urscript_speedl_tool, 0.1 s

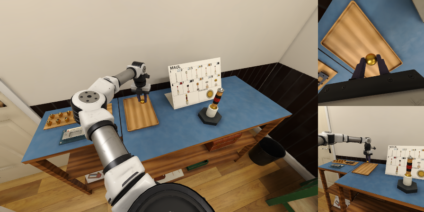R -109 531 607, 0 100 -1, 98 -1 -20, 32. Base. Head 13 44. Camera 632, 0 69 72, 100 0 0

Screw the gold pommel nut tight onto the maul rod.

speedl(in_tool([0.012, 0.214, -0.114, -0.01, -0.07, -0.08]), a=5)
rq_move(254)
set_base([0.000, 0.000, 0.00])
set_head([0.00, 0.00])
